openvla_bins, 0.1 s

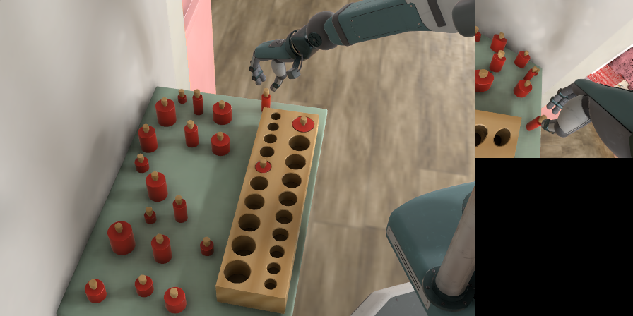R 69 -174 1444, -4 62 78, -77 -52 37, 21, tips 16 29 124, 24 65 125, 7 65 125. Base. Camera 1062, -2 -66 -75

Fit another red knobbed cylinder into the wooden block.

128 132 133 128 128 128 37 128 130 128 128 126 128 128 126 128 128 128 128
